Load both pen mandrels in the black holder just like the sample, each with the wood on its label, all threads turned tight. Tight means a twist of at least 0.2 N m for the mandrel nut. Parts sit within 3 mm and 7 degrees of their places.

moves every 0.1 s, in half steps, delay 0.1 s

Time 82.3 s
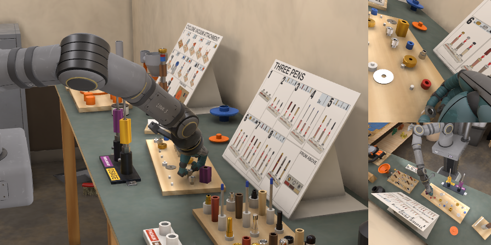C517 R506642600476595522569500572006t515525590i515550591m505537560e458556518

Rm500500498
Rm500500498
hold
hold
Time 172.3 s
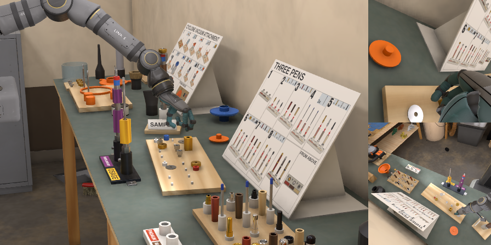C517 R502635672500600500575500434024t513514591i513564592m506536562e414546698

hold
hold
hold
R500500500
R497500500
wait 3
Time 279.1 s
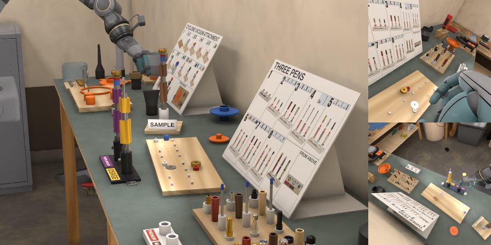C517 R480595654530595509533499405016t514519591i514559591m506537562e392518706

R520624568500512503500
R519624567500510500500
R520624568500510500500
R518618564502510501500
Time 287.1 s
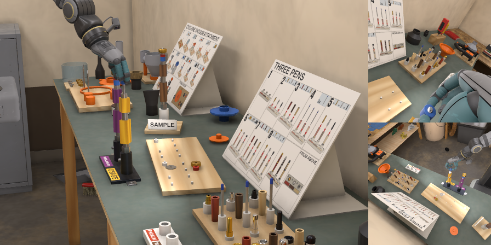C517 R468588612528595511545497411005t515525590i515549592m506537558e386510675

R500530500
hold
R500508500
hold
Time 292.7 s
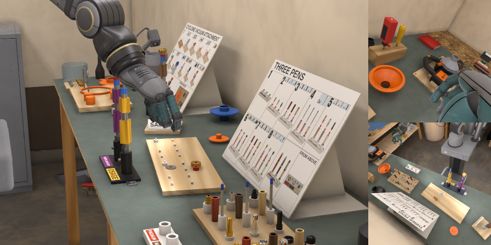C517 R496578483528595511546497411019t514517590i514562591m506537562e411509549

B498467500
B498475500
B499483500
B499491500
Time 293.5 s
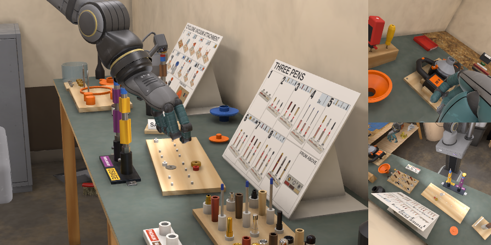C517 R499578469528595511546497411019t514517590i514562591m506537562e415508533

R502500504500498500500
R503500527500492500500
R505504555500482500500
R510510590499472502500
R511518616499462502500
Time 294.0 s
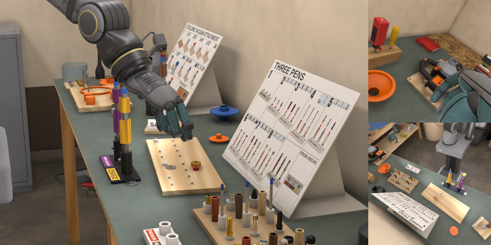C517 R500578474527595512551497414019t514517590i514562591m506537562e412507534

R514528630499458502500
R513536634499454502500
R512546631499454502500
R512552631499454502500
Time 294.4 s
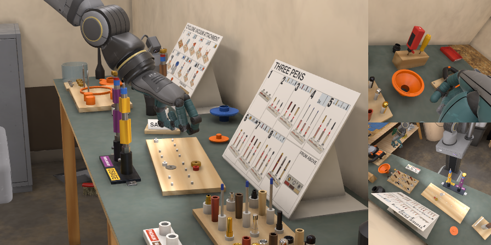C517 R502583496523596517570496429019t514517590i514562591m506537562e408505536

R512558629500454503500
R514560630500454503500
R514560630500454503500
R514560630500454500500
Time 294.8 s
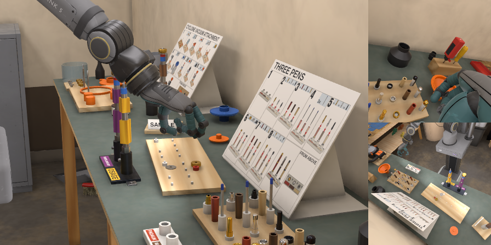C517 R503591515517596521585497447019t514517590i514562591m506537562e408505536

R514560630500454500500
R513560627500454500500
R512560629500454503500
R515560628500454503500
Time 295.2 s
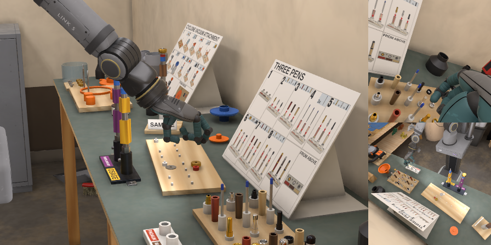C517 R505603539509597524597497474019t514517590i514562591m506537562e416509531

R514560630500454500500
R514560630500454500500
R514560630500456500500
R515560628500456500500
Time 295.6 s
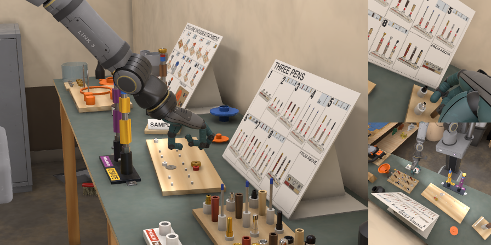C517 R507613560502597525600498500019t514517590i514562591m506537562e426516531

R514562630499454502500
R512562629499454502500
R512560629499454502500
R511560626500456500500
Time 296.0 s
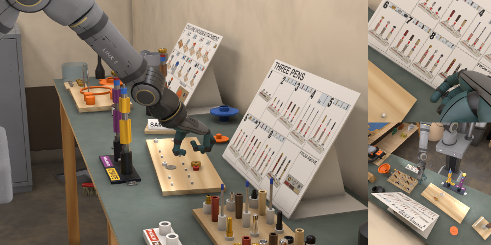C517 R508622579495597524597499523019t514517590i514562591m506537562e434524534

R511554616500460500500
R510550603500464500500
R508538582500472500500
R506530561500478500500
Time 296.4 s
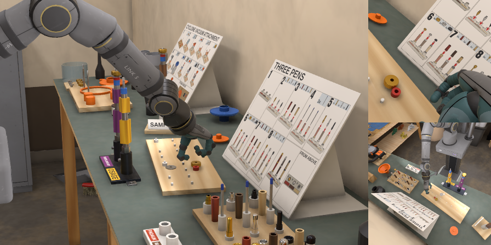C517 R510632601488597521588500548019t514517590i514562591m506537562e444539543

R503516534
hold
R499500504
hold
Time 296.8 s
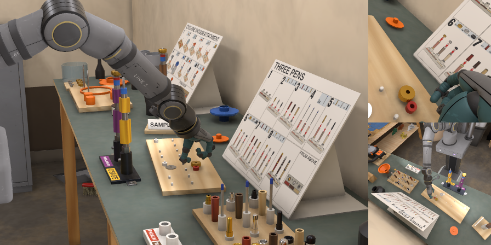C517 R511635607487597520584500554019t514517590i514562591m506537562e445542546

R500500500
hold
R501504506
R502514518
R504524530502498501500
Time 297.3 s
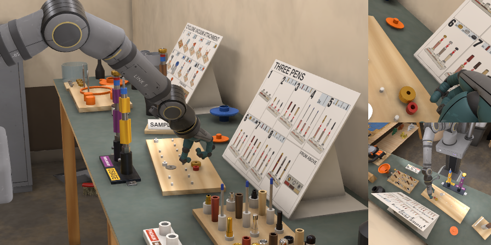C517 R511636607487597521584500554019t514517590i514562591m506537562e446542546

R504534530
R504536522
R502532511
R501522506
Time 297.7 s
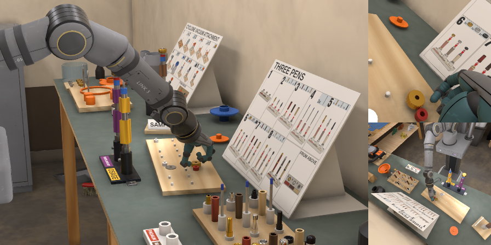C517 R511640612486597521584500555019t514517590i514562591m506537562e447547549

hold
hold
hold
Rt500505500i500495500
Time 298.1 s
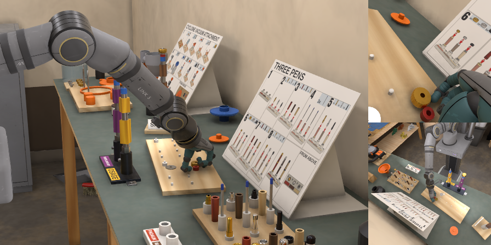C517 R511643613486597521584500555019t514517590i514562591m506537562e447550550

hold
Ri500495500
Rt501502500i501495500
Rt501502500i501495500
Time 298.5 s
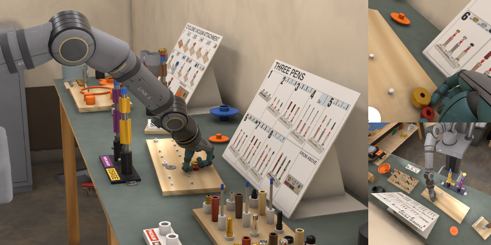C517 R511643613486597521584500555012t514521590i514556591m506537562e447550550

Ri501495500
Rt500503500i500495500
Rt500503500i500495500
Rt500504500i500495500
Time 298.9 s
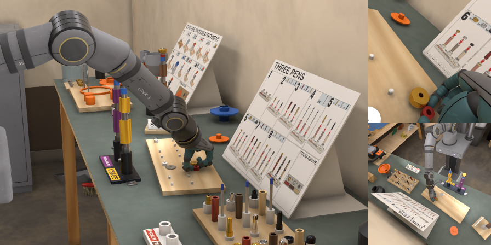C517 R511643613486597521584500555007t515524591i515551592m506537562e447550550

Rt500500499i500499499
Rt500500499i500499499m500500499
Rm500500498
Rt500503499i500497499m500500497
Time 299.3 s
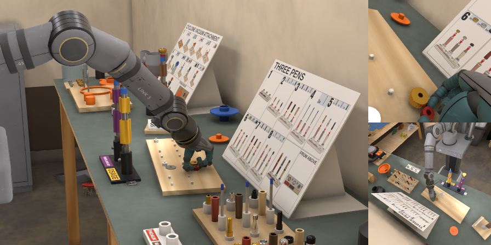C517 R511643613486597521584500555006t514524590i515549592m506537561e447550550

hold
hold
Rm500500499
Rt500501500
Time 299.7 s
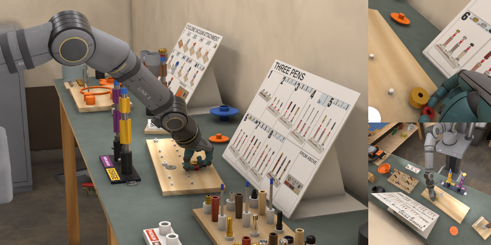C517 R511643613486597521584500555005t514525590i515549592m506537559e447550550

hold
hold
hold
hold
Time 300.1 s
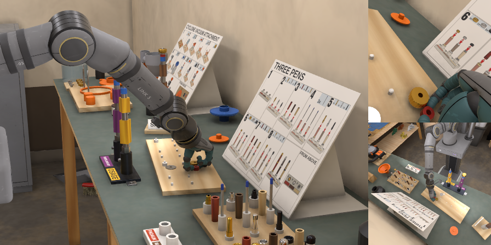C517 R511643613486597521584500555005t515525591i515549592m506537558e447550550

R500500497
hold
hold
hold
R497472500
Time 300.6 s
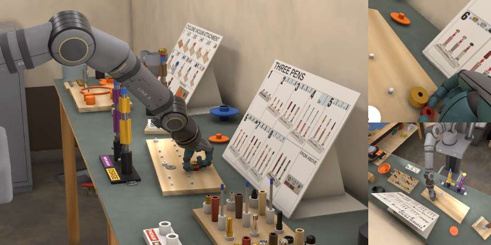C517 R511643612486597521584500555005t515525591i515549592m506537558e448550550

R491444499
R476412500500496500500
R455396498500492500500
R438388498500488500500
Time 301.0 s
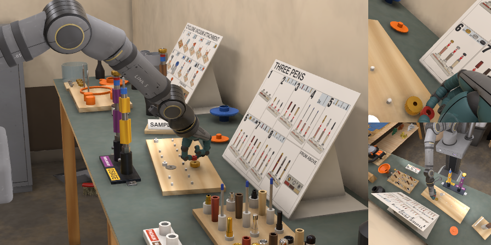C517 R509634612486597521583500555005t515525591i515549592m506537558e446544549

R425386496501486498500
R419388497501484498500
R416388497501484498500
R415388499500482500500
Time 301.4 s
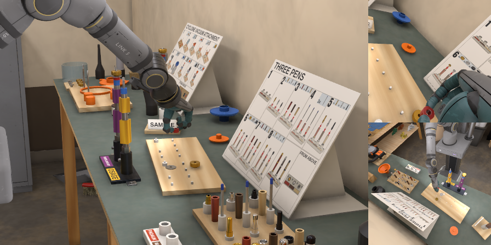C517 R495613612486597520578498563005t515525591i515549592m506537558e434523543

R414388498500482500500
R415388496502482501500
R416390497502484501500
R423400497502484501500
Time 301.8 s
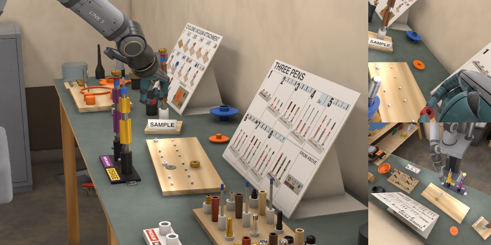C517 R483597611485597520572497569005t515525591i515549592m506537558e424514539

R432412499500486500500
R447430499499488502500
R460446498499492502500
R476466500500494503500
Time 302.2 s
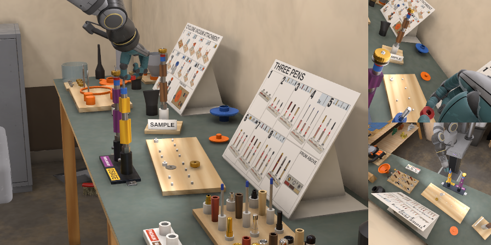C517 R472583611484597518567497574005t515525591i515549592m506537558e409506537

hold
hold
hold
hold
